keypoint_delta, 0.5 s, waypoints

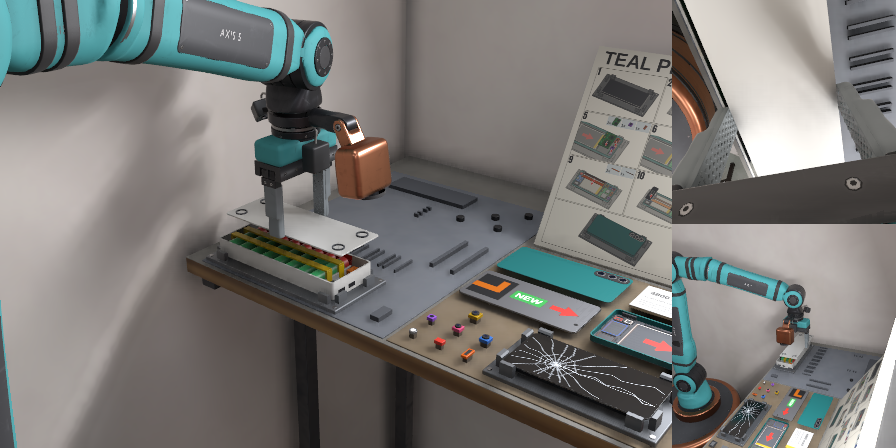R -58 460 1032, 0 100 0, 66 0 76, 77. Camera 1337, -1 41 91, 100 2 0

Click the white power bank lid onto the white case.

R489514486504499506492500492
